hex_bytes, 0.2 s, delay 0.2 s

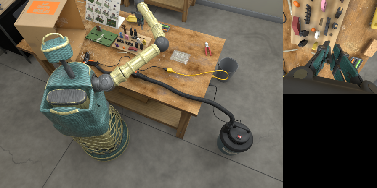R -92 1405 1595, 0 100 0, 43 0 90, 14. Base. Camera 2486, -5 86 50, 100 6 0

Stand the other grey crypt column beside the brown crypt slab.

A357B07D780380681CED5800800800
